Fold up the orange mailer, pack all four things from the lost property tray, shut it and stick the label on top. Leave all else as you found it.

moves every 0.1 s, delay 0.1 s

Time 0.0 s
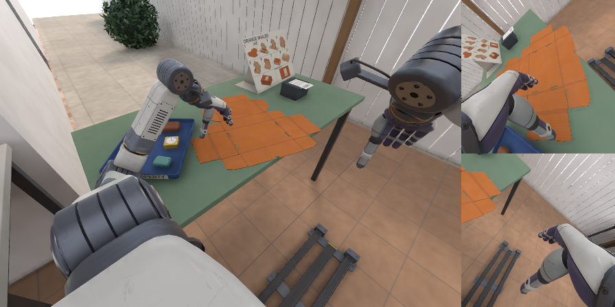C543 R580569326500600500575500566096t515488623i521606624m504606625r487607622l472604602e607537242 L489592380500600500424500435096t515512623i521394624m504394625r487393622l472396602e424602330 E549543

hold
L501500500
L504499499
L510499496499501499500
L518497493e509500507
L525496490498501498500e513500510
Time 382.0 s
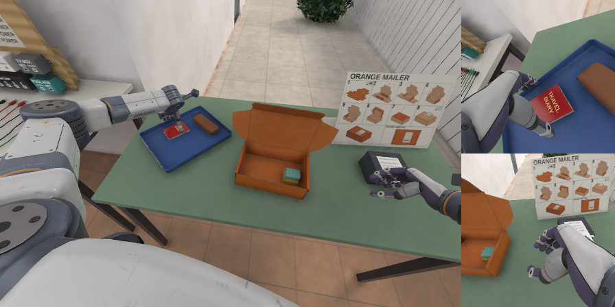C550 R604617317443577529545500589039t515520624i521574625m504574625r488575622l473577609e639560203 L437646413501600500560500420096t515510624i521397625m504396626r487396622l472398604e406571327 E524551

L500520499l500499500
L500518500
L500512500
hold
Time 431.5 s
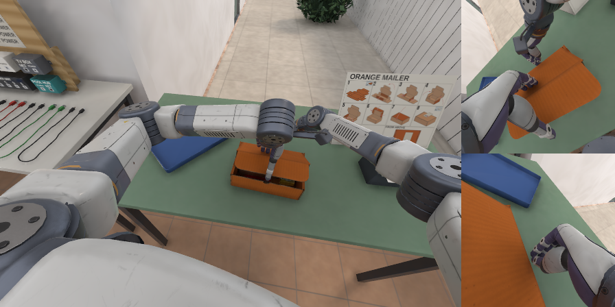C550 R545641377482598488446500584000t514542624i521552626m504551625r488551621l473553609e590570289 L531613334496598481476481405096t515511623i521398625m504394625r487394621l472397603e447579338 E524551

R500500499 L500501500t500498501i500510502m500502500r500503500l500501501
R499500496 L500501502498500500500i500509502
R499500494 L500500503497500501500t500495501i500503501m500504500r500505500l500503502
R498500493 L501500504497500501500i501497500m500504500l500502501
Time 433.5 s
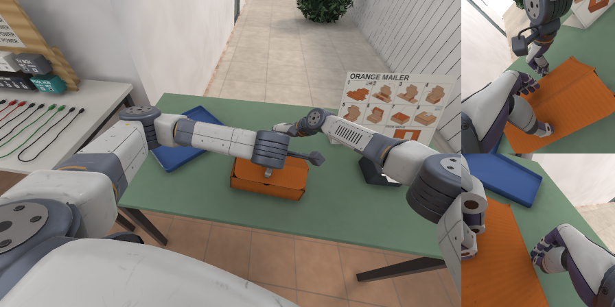C550 R545641375482598488446500584000t514542624i522552626m504551625r488551621l473553609e593569288 L532620341502600509476510403080t515504623i521408625m504409625r487408621l473407608e446581338 E524551

Lt500497500
Lt500496501
Lt500495501
L500501502501499500500t500494501
L499502505502495499500t500493501
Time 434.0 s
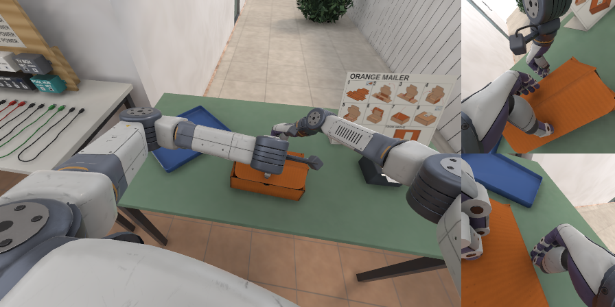C550 R545641375482598488446500584000t514542624i522552626m504551625r488551621l473553609e593569288 L532621341503599511476511404079t515503624i521408625m504409625r487408621l473407608e446582337 E524551

L498504508503491499500t500493501
L498505510502490499500t500493500
L499505511501491500500
L499505512499493500500t501492501
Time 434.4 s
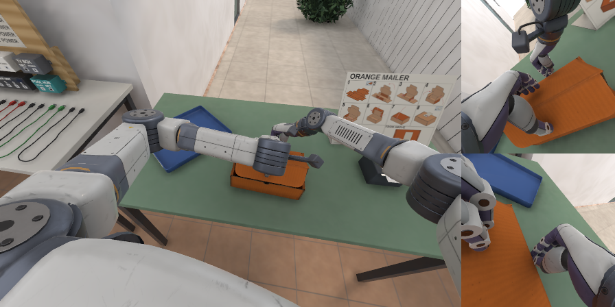C550 R545641375482598489446500584000t514543623i522552626m504551625r488551621l473553609e593569288 L532622344503599513486514402077t514501624i521408625m504409625r487408621l473407608e447583337 E524551

L500504511499495500500t502492501
L500503508499497500500t502491501
hold
Lt501489501
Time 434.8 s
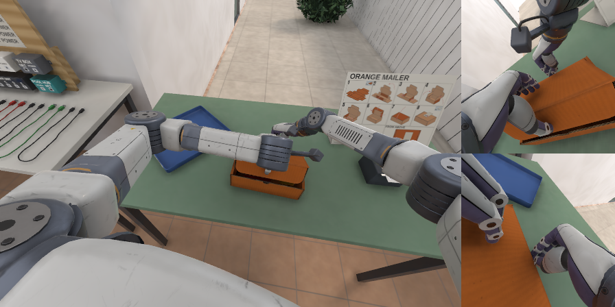C550 R545641375482598488446500584000t513543623i522552626m504552625r488551621l473553609e593569288 L531623346501599512492512401077t514501624i521408625m504409625r487408621l473407608e448584337 E524551

Lt501489501
hold
Lt502490501
Rt502503500i499496499 Lt502490501
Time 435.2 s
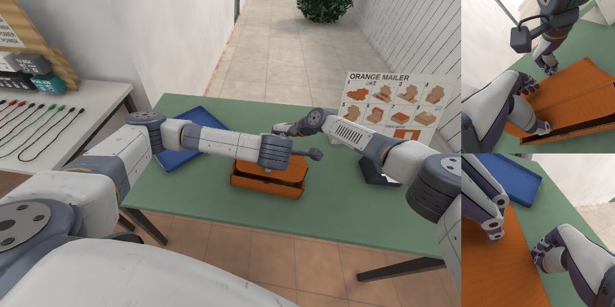C550 R545641375482598488446500584000t513543623i522552626m504552625r488551621l473553609e593569288 L531623346501599512492512401075t515499624i521408625m504409625r487408621l473407608e448584337 E524551

hold
hold
R499501500t502503499
Ri500497499 L500502502t501492500
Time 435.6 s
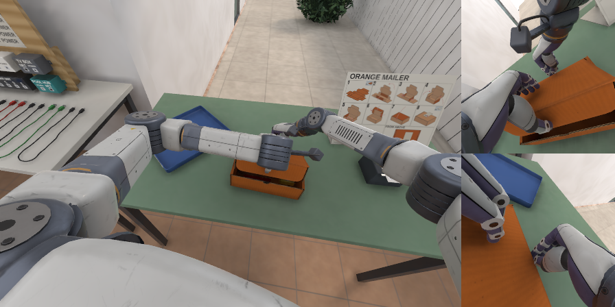C550 R545641375482598488446500584000t513543624i521552626m504552625r488551621l473553609e593569288 L531623347501599512492512401073t515497625i521408625m504409625r487408621l473407608e448584337 E524551

L500506501
L499511500501501500500
L499515498503501500500t501494500
L499516497506501500500t501495500e500505498
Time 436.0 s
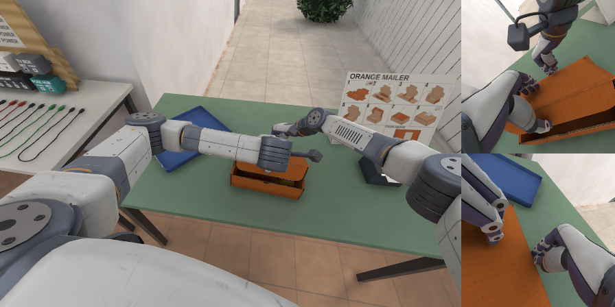C550 R545641375482598488446500584000t513543624i521552626m504552625r488551621l473553609e593569288 L531625346502599512491513401072t515495624i521408625m504408625r487408621l473407608e447585336 E524551

L499516495509500499500t501495500e502506497
L498514494509500499500t500495500
L499511496506500499500t500496501
Lm501503500
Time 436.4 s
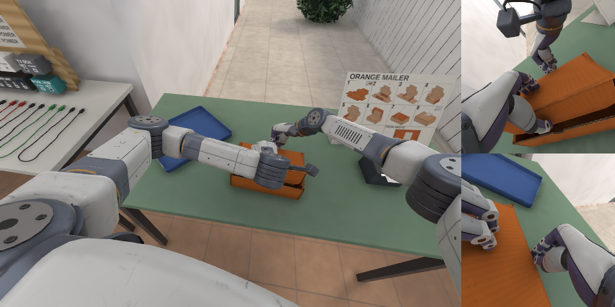C550 R545641375482598488446500584000t514543624i521552626m504552625r488551621l473553609e593569288 L531630344503597523491524403074t516496624i521408625m504406625r487408621l473407608e448588335 E524551

L500503500i500502500m501505500
hold
Lt500497500m500502500r500504500l500503501
L499503499495500501500t500494500i500503500r500505500l500504502
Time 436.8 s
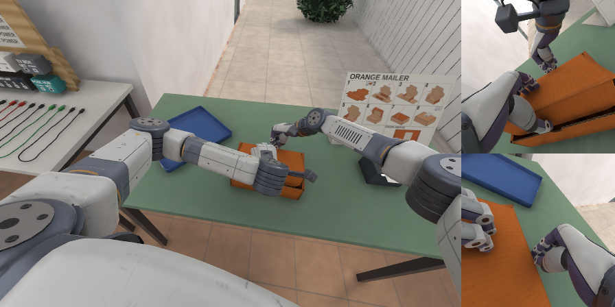C550 R545641375482598488446500584000t513543624i521552626m504552625r488551621l473553609e593569288 L531631344503597525491525404075t515497625i521408625m504406625r487408621l473407608e448588335 E524551

L499505495488500501500t500493500i500504500
L498508493481500502500i500504501r500501500
Rt501502499 L498510493478500502500
L498510494480500502500t500493501i500505501m500506501r500502500
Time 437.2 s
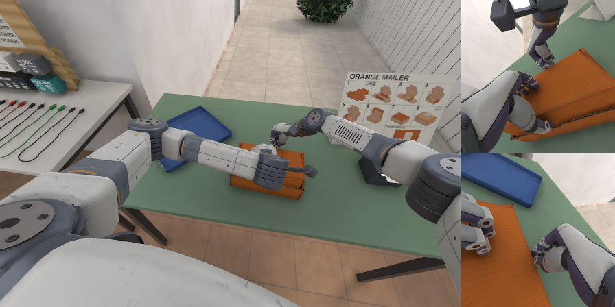C550 R545641375482598488446500584000t514543624i521552626m504552625r488551621l473553609e593569288 L530632342501600510491510401075t515495625i521409625m504403625r487411621l473411609e447588335 E524551

L499508497485500501500t500496500i500504500l500501500
L499506499491500501500t500506499i500498499r500497500l500496498
Lt500507499m500503500
Li500497500l500498499
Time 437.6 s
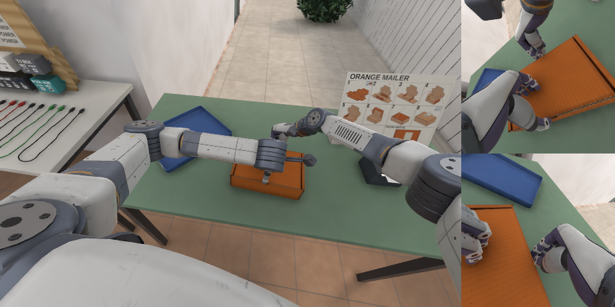C550 R545641375482598488446500584000t514543624i521552626m504552625r488551621l473553609e593569288 L530634340500600493490493401068t515492625i521412626m504407625r487411621l473411609e446589334 E524551

Lm500504500
Ll500501501
L500503499
Lm499503501
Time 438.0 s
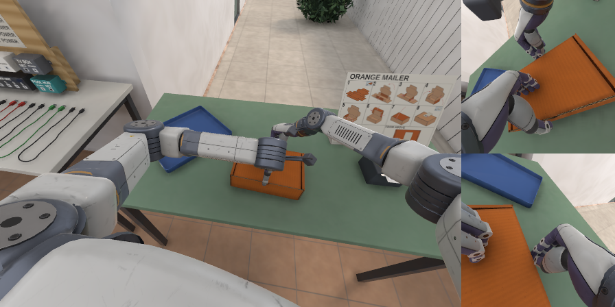C550 R545641375482598488446500584000t514543623i521552626m504552625r488551621l473553609e593569288 L530634340500600493490493401074t515497624i521408625m504409625r487408621l473408608e446589334 E524551

R500499501 L500501500l499499499
R499493507500499500500 L500493500e500494503
R500484514500498500500 L499483500t500499500i500502500m500503501r500501500l500499500e501490505
R507475512500497500500 L495476503499501499500m500501500e494487506
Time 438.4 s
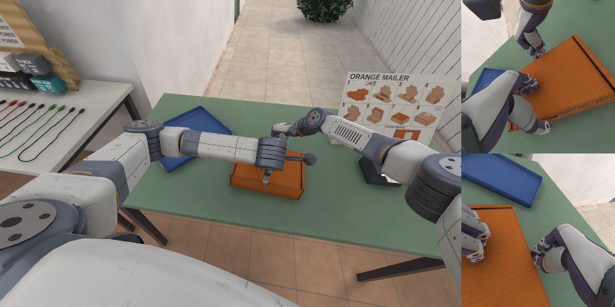C550 R544640376482598488445500584000t514543624i521552626m504552625r488551621l473553609e590568289 L530633340499600492490492401073t515497624i521409625m503411626r487408621l473410609e446587335 E524551

R516471505 L489477506499502498500t500496501i500504500m500502500r500504500l500501500
R527468497501500500500 L481482510500503497500t500493500i500502500
R533468491501502500500 L474488514500505496500t500495500i500504500m500504500r500505500l500504501
R537472481503506501500t501500499i500499499m500501500r499501500l500501500e546475476 L470491516500506495500t500494500m500502499
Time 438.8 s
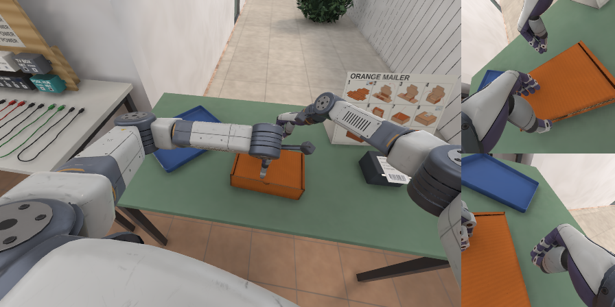C550 R552628378483598488444500583000t514543624i521552626m504552625r488551621l473553609e597562287 L525625343502600492487492401064t515492624i521412625m504413626r487412621l473411609e437583336 E524551

R538476473505511502500t501495500i500504500m500504500r499505500l500505500 L469492517499506495500t500485499i500510500m500506499r500505500l499505500
R540480464506515502500t501492501i500509501m500507501r500508500l500506500 L469491516499506495500t500498500i500501500m500501500
R541482460507516503500t501492501i500508500m500507500r500507500l500506500 L469492516500506495500t500490499i500506500m500505500r500506500l500505500
R541483459508517503500t500494500i500506499m500506500r500506500l500506500e544466449 L470491516500506495500t500503500i500502500r500504500l500503500
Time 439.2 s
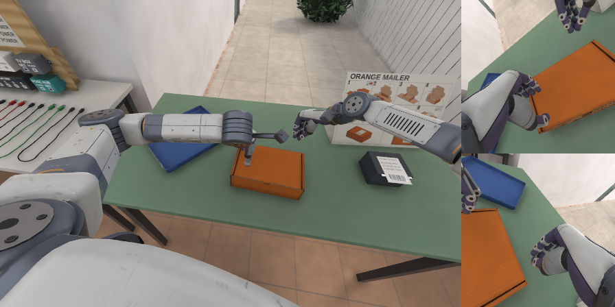C550 R567619367480598498457493590006t515537624i521558626m504557625r487557621l473558609e618551271 L513622349508599490478492403051t515484624i521418625m504417625r487417621l472416609e419579331 E524551

R541484460508517503500t500496500i500504499m500505500r500505500l500506500e536462449 L469492517500506495500t500495500i500504500m500501500r500505500l500504500e457484483
R540484460507517503500t500496500i500504500m500504500r500504500l500505500e529466449 L469492517500506495500t500501500i500504500m500504500l500503500e460481482
R541485460507517504500t500496500i500504500m500504500r500504500l500505500e529484443 L468492518500506495500t500495500m500502500r500505500l500504500
R541489462509515503500e528503439 L470491517500506495500t501485497i500508498m500505499r500504500l500504500
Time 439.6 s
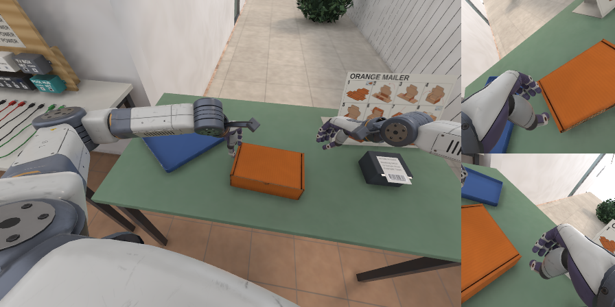C550 R583613353478597514479482596017t515531624i521563625m504563625r487563621l473565609e631540250 L502619355513599490470494405043t515481624i521423626m504422625r487423621l473421609e403572324 E524551

R545493466511513502500t500497500i500503500m500503500r500503500l500503500 L470491517499505495500t500497500i500505500m500505500r500505500l500505500
R548499471513510501500 L470492516499505495500t499501501i500504501r500504500l500504500
R552504475514508500500t500497500i500503500m500503500r500503500l500503500 L471493517500505495500i500501501m500504501
R553507478515506499500 L480495511500504496500t500499500m501500500
